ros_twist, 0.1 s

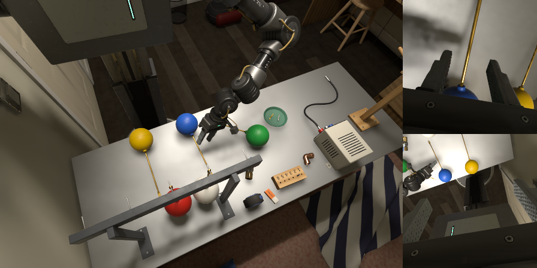R 384 -52 773, 0 0 -100, 0 -100 0, 110. L 314 227 78, 23 -44 -87, 24 -84 49, 48. Camera 677 86 915, -42 15 -90, 29 96 2

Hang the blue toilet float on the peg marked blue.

right_twist: {linear: {x: 0.000, y: 0.000, z: 0.000}, angular: {x: 0.00, y: 0.00, z: 0.00}}
right_gripper: {position: 0.110}
left_twist: {linear: {x: 0.002, y: -0.009, z: -0.021}, angular: {x: 0.00, y: 0.00, z: 0.00}}
left_gripper: {position: 0.048}
